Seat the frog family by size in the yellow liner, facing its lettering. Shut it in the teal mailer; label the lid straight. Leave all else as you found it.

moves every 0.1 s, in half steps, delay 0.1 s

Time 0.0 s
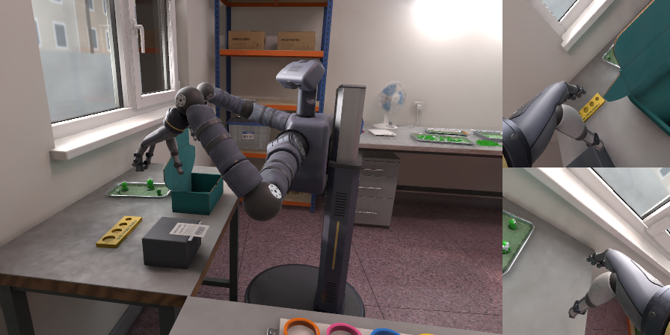C517 R426575592500600500405500531096t515488623i521606624m504606625r487607622l472604602e492551649 L436572468500600500595500468096t515512623i521394624m504394625r487393622l472396602e507578427

hold
R500496500 L500496500
R500488500e500488500 L500488500e500488500
R500478500e500478500 L500478500e500478500
R502468500e500468500 L502466500e500468500
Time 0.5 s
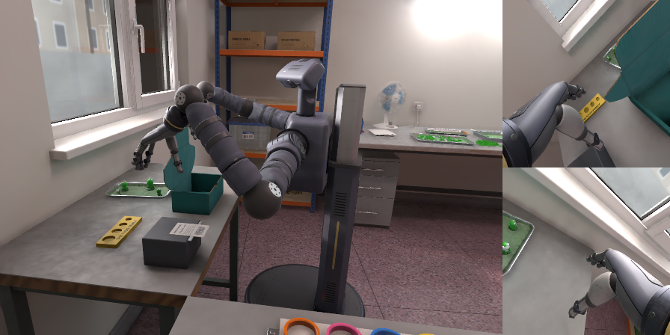C517 R426573591500600500405500531096t515488623i521606624m504606625r487607622l472604602e492550649 L436570468500600500595500469096t515512623i521394624m504394625r487393622l472396602e506576427

R502458502e500460500 L502458500e498460500
R500448500e500452498 L500448502e496452500
R500450500e500452498 L500450502e498452500
R500456500e500456500 L500456500e500456500
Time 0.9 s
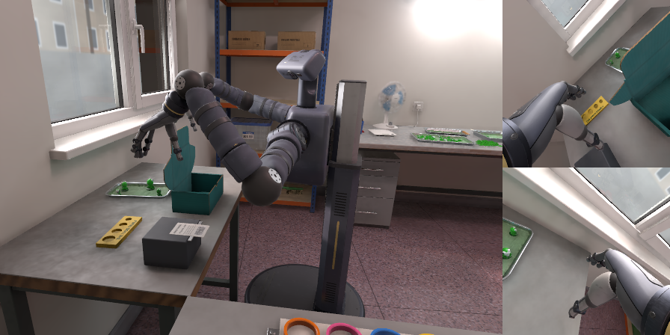C517 R426564591500600500405500531096t515488623i521606624m504606625r487607622l472604602e492542649 L436560468500600500595500468096t515512623i521394624m504394625r487393622l472396602e506568427

R500456502e500456500 L500456500e500456500
R500458502e500460502 L500458500e500458500
R500456500e500456500 L500456500e500456500
R500456500e500456500 L500456500e500456500
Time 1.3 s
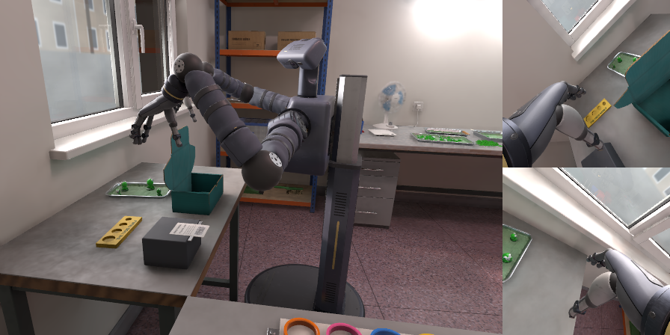C517 R426554592500600500405500531096t515488623i521606624m504606625r487607622l472604602e492532649 L436551468500600500595500469096t515512623i521394624m504394625r487393622l472396602e506558427

R500456500e500456500 L500454500e500456500
R502456500e500456500 L502456500e500456500
R502460500e500458500 L500460500e502460500
R500458500e500458500 L500458502e500458500
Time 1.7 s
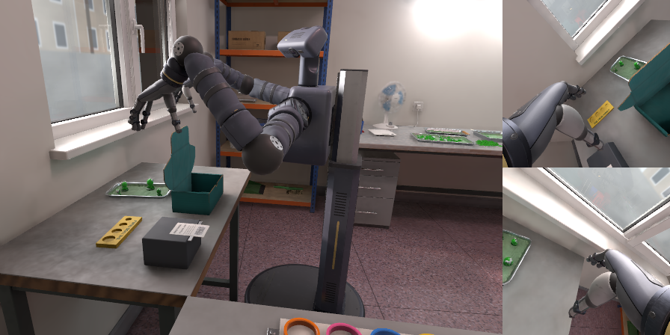C517 R426545591500600500405500531096t515488623i521606624m504606625r487607622l472604602e492523649 L436541468500600500595500469096t515512623i521394624m504394625r487393622l472396602e506549427

R500458502e500458500 L500458502e500458500
R500460500e500460500 L500460500e502460500
R500458500e500458500 L502458500e500460500
R500458500e500458500 L502458500e500458500
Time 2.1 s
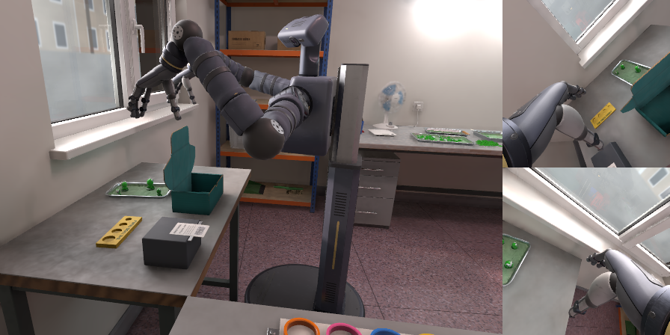C517 R426536592500600500405500531096t515488623i521606624m504606625r487607622l472604602e492514649 L436532468500600500595500469096t515512623i521394624m504394625r487393622l472396602e506540427

R500458500e500460500 L500460500e500458500
R500462500e500462502 L500462500e502462500
R500470500e500464504 L500468500e504464500
R502482502e500476504 L500480500e504476500
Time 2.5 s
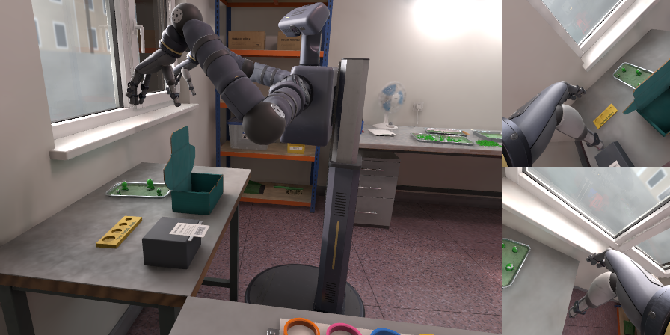C517 R426527591500600500405500531096t515488623i521606624m504606625r487607622l472604602e491505649 L436524468500600500595500468096t515512623i521394624m504394625r487393622l472396602e506531427

hold
R500498500
hold
hold
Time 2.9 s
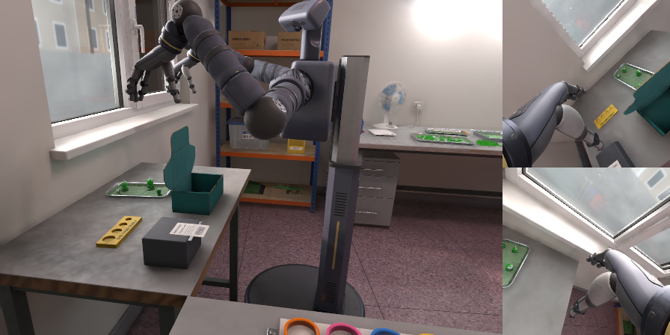C517 R426526592500600500405500531096t515488623i521606624m504606625r487607622l472604602e492502649 L436522468500600500595500468096t515512623i521394624m504394625r487393622l472396602e507528427

hold
hold
B500500506
B500500517
B500500530
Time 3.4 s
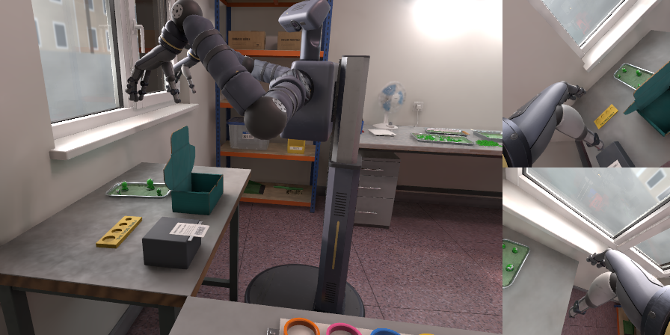C517 R426526591500600500405500531096t515488623i521606624m504606625r487607622l472604602e491502649 L437522468500600500595500469096t515512623i521394624m504394625r487393622l472396602e507528426

R500498496 L502500496 B500500541
B500500550
R500500496 B500500559
L502498500 B500500567
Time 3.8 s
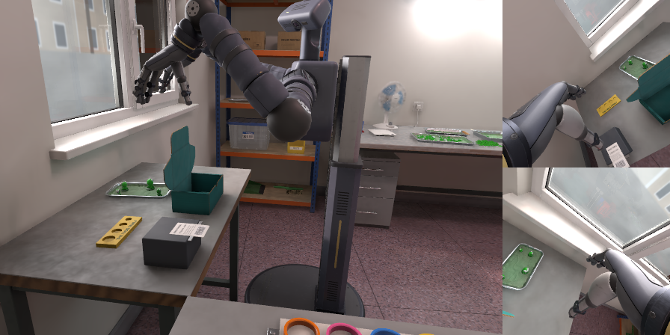C517 R422526575500600500402500520096t515488623i521606624m504606625r487607622l472604602e481502640 L447522454500600500598500480096t515512623i521394624m504394625r487393622l472396602e522528421

B500500573
R502498498 L504500498 B500500576
B500500578
B500500579
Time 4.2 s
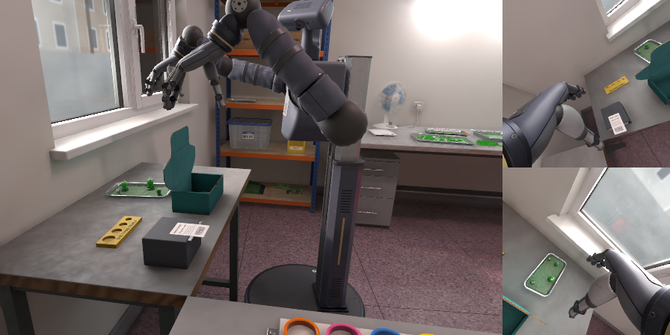C517 R421526545500600500400500499096t515488623i521606624m504606625r487607622l472604602e464502620 L471522431500600500600500501096t515512623i521394624m504394625r487393622l472396602e551528415

B500500578
B500500574
B500500569
B500500562
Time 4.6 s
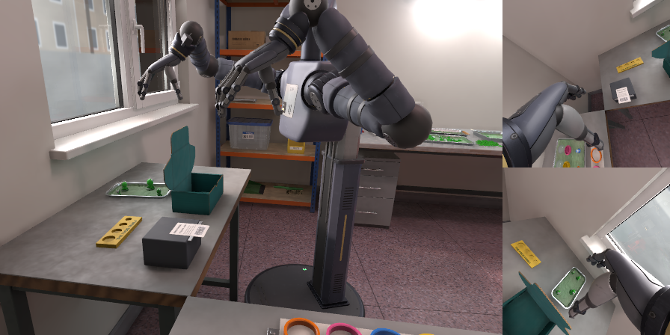C517 R427526512500600500403500476096t515488623i521606624m504606625r487607622l472604602e452502596 L502522413500600500597500524096t515512623i521394624m504394625r487393622l472396602e583529416

L498498502 B500500553
R498500504 B500500543
B500500532
R498500504 B500500521
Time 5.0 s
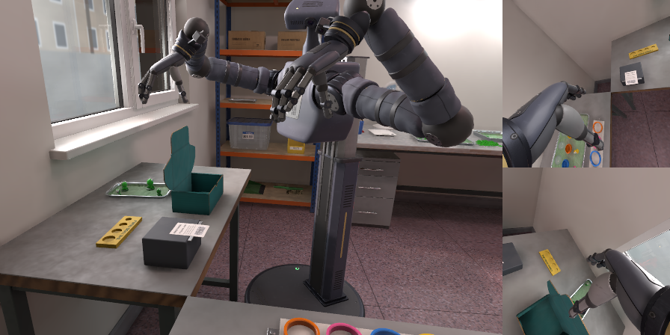C517 R436526490500600500408500460096t515488623i521606624m504606625r487607622l472604602e446502577 L526522405500600500592500540096t515512623i521394624m504394625r487393622l472396602e605528421

L496500502 B500500509
R498500504 B502500507
B506500516
R498500500 B512500532
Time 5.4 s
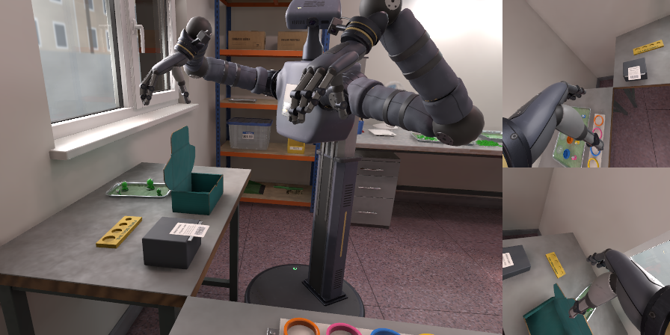C517 R438526486500600500410500457096t515488623i521606624m504606625r487607622l472604602e445502572 L531522404500600500590500543096t515512623i521394624m504394625r487393622l472396602e611528423

B516501545
R502502492 L502502494 B520501556
B523501564
B526502570
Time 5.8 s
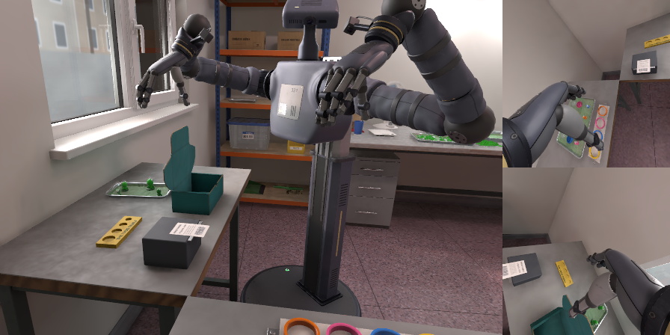C517 R441526471500600500415500448096t515488623i521606624m504606625r487607622l472604602e438502555 L542522399500600500585500552096t515512623i521394624m504394625r487393622l472396602e621528427

B527502575
L502500500 B527502575
R502498498 B526502572
R502498500 B525502569
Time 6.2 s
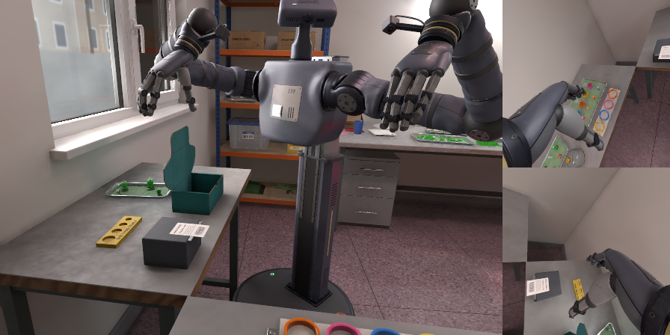C517 R454526437500600500430500429096t515488623i521606624m504606625r487607622l472604602e431502521 L569522392500600500570500571096t515512623i521394624m504394625r487393622l472396602e637528437

B523502563
L498498502 B520501554
B515501542
B511501530
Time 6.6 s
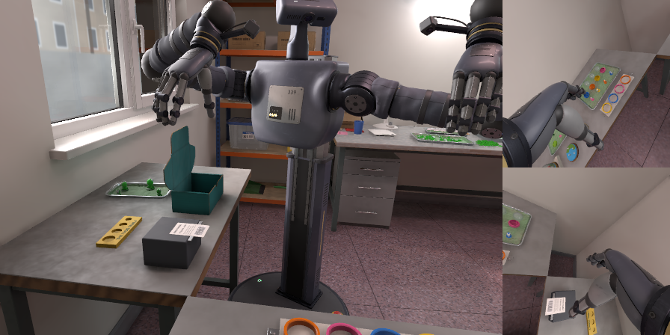C517 R470526413500600500445500417096t515488623i521606624m504606625r487607622l472604602e431502491 L592522391500600500555500583096t515512623i521394624m504394625r487393622l472396602e650529448

R498498504 L498498504 B506501518
R498498504 L498498502
R496498504
L498498502
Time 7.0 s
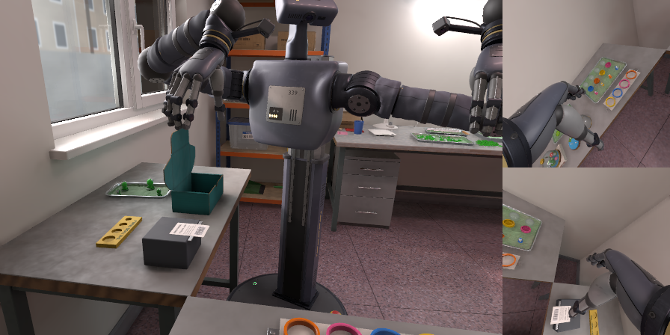C517 R476526406500600500450500413096t515488623i521606624m504606625r487607622l472604602e432502482 L598522391500600500550500587096t515512623i521394624m504394625r487393622l472396602e653528452

hold
hold
hold
hold
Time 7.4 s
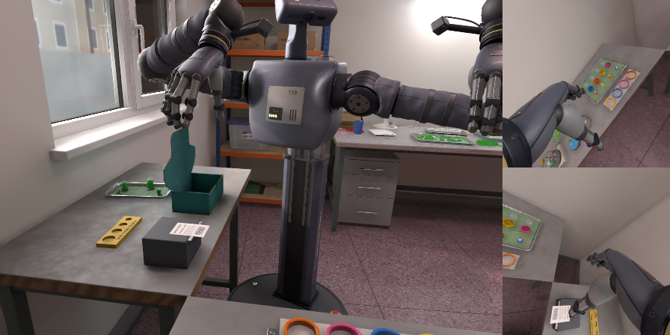C517 R475526407500600500450500413096t515488623i521606624m504606625r487607622l472604602e432502483 L598522392500600500550500586096t515512623i521394624m504394625r487393622l472396602e653528452

hold
Rm500499500 B500500500
Ri498500500m500488501r500494501l500499500
Ri496500500m500457488r500467498l502482507
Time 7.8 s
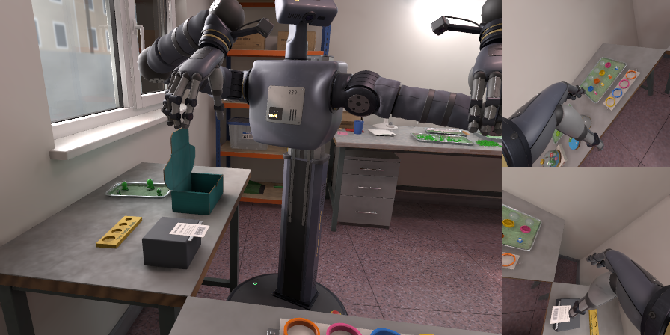C517 R475526407500600500450500413096t515488623i521606624m504606625r487607622l472604602e432502483 L598522392500600500550500586096t515512623i521394624m504394625r487393622l472396602e653528452

Ri495500500m501443464r502439474l505451500
Rm502458455r502446453l507438474
Ri498500500m502482467r504472453l505458452
Rm501496487l503486463
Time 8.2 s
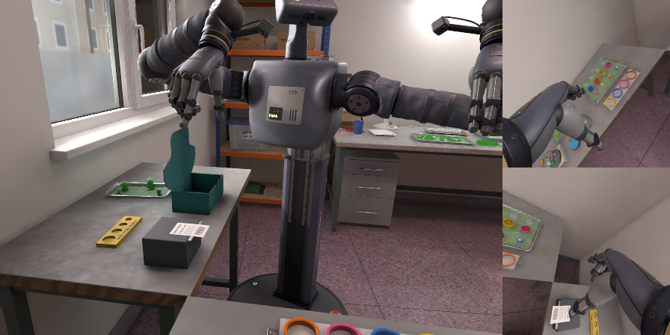C517 R475526407500600500450500413074t515488623i516604624m505548592r489545596l476552600e432502483 L598522392500600500550500587096t515512623i521394624m504394625r487393622l472396602e653528452

Rm500498493l500502483
Rm500500495l500501496
R488492498t500507501i500493501r500501496l501501497 L498502500500498504500
R464478492498500500500t500512501i500489501 L492508500502494510500
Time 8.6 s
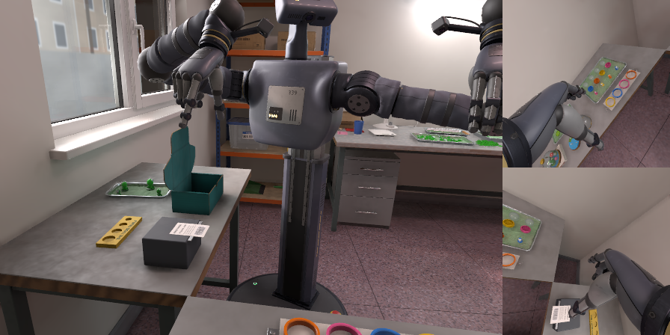C517 R475526407500600500450500413072t515488623i515606624m506543575r490539570l478539562e432502483 L598522392500600500550500586096t515512623i521394624m504394625r487393622l472396602e653528452

R434472487496500502500t500513501i500488501 L488516502502492514500
R410478485494502502500t500513500i500487500 L484520502502490516500
R394488487494502502500t500513500i500486500 L482522502502490518500
R390496489492502502500t500513500i500488500 L480522500502492518500
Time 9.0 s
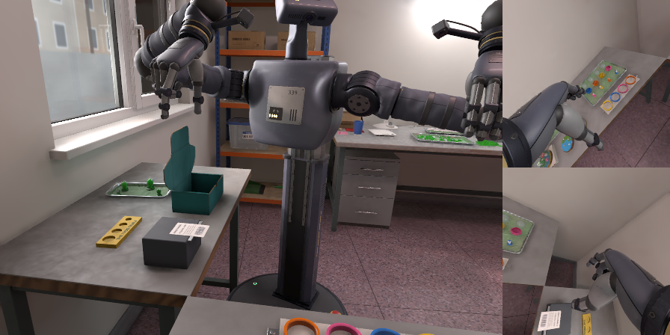C517 R463521404499600498449497414050t515503624i515590625m506544574r490540566l479540560e428500487 L596525392491600501545503589096t515512623i521394624m504394625r487393622l472396602e653532454

R390506495492502502500t500512500i500487500 L480524500504492518500
R392514503492502502500t500510500i500489500 L480524500504490518500
R392522511494502504500t500509500i500495500 L480524500502490516500
R394528517494502504500t500498500 L480524500502490516500
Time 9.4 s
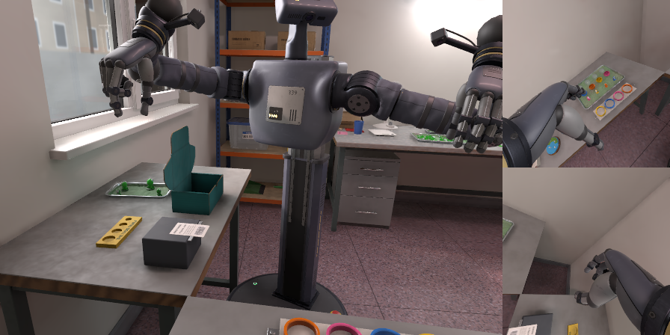C517 R442521402498600493449493415028t515517624i515575625m506544574r490540566l479540560e419504496 L592530392479598503539506592096t515512623i521394624m504394625r487393622l472396602e654537457

R400536525494500504500t500505499i500491499m500500499r500500499l500500499 L480524502502490518500
R406544535494500504500t500501500i500498500m500500501r500500499 L480522500504490518500
R412550545494498506500t500508499i500494499m500499500 L480522500504490518500
R420554553496498506500t501518496i502485496m500500497r500500497l500500498 L480524500502490518500
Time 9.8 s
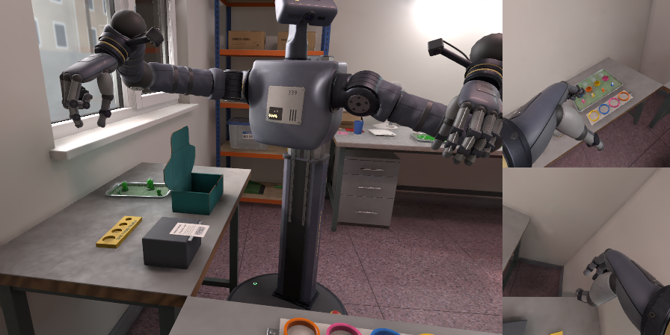C517 R417530407494599489448487415018t515523624i516567625m506544574r490540566l479540559e410510508 L586535392465594502530509595096t515512623i521394624m504394625r487393622l472396602e654542460

R429556561498498506500t500502500i500499500m500501500r500500501l500499500 L480524500502492516500
R437560567498496508500t500494501i499507501m500500501 L480522500502492516500
R447562570498496508500m500500502r500500502 L478522498504490518500e500516518
R455564576500496506500i499505501 L476524500504490518500e500514518
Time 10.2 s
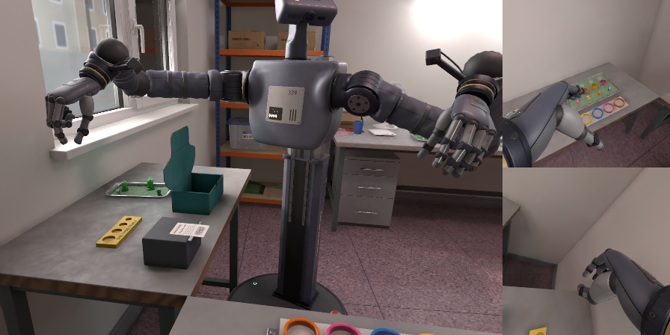C517 R401542420489598486451483415011t515528624i516565624m506544573r490540566l479539559e403517525 L581540392453588501523511597096t515512623i521394624m504394625r487393622l472396602e653547464

R461564580502496506500 L478522500502490516500
R467564584502494508500 L478522498502490516500
R473562586504492508500 L476522498502490518500
R479562588504492508500 L474522498504492518500
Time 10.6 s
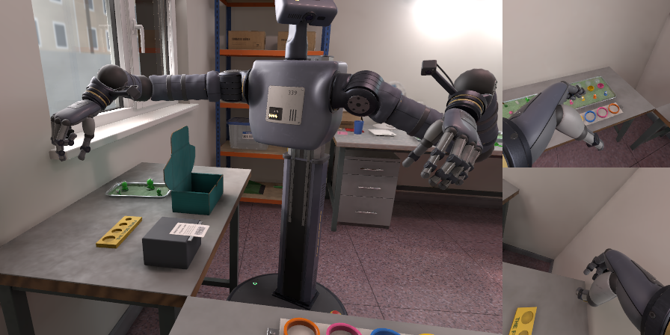C517 R392556437484598486455480413019t515524624i515570625m506544574r490540566l479539559e400523545 L576545391442582499514511598096t515512623i521394624m504394625r487393622l472396602e653551467

R483562588504492508500 L474522498504492518500
R487560590504494508500 L474522498504490518500
R489558592506492506500 L472522498502490516500
R493556594506492506500 L470522498502490516500
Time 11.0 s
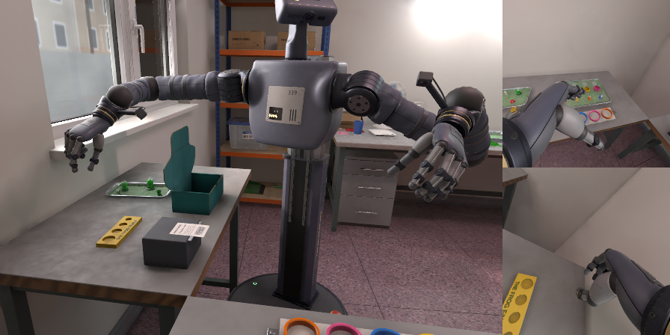C517 R388569456479597488461480410019t515524624i515570625m506544574r490540566l479539559e402524565 L570549391432573498506509599096t515512623i521394624m504394625r487393622l472396602e651555470

R493554596506492508500 L470522496504490518500
R495552598506490508500 L470522496504490518500
R497550598508490508500 L468522496504490516500
R499548598508490508500 L466522496502490516500
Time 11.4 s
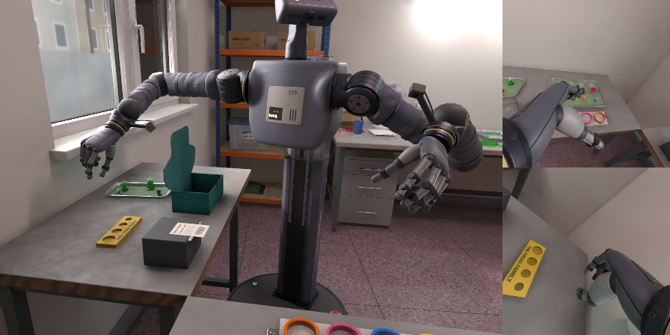C517 R386581477474596490469482407019t515524624i515570625m506544574r490540566l479539559e409520583 L563554390424564494498506600096t515512623i521394624m504394625r487393622l472396602e650559471

R499546598508488508500 L464524496504490518500
R499544600508488508500 L464524496504490518500
R497540602510488508500 L462522496504490516500
R497538604510486508500 L460522496504490516500
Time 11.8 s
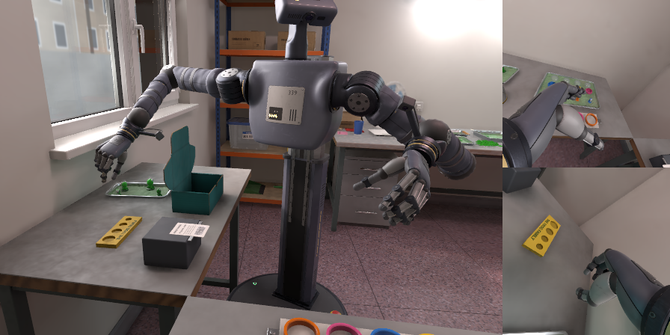C517 R385590498469595493478486404019t515524624i515570625m506544574r490540566l479539559e417512596 L555558389417554490490503599096t515512623i521394624m504394625r487393622l472396602e645565471

R493534604510486508500 L458522496504490516500
R491530606512486508500 L458524496504490518500
R489524600512484508500 L456524496504490518500
R485518586512484508500 L454524496504490516500e444550508
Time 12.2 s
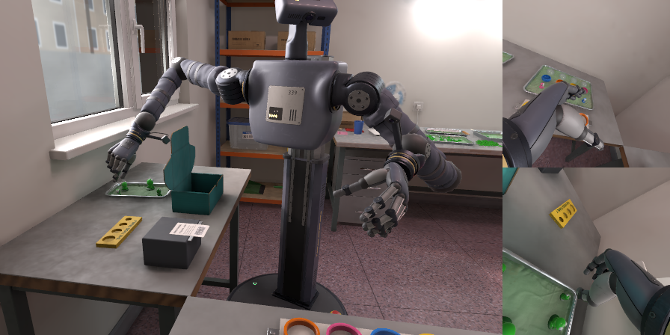C517 R384598521463593497489493401019t515524624i515570625m506544574r490540566l479539559e426504604 L546563388411544485483498598096t515512623i521394624m504394625r487393622l472396602e637576471

R485512568510488508500 L454524496504490516500e440548511
R486508544508492506500 L454524496504490516500
R490506524504494502500 L456522496504490516500
R494506510 L460518496504490516500
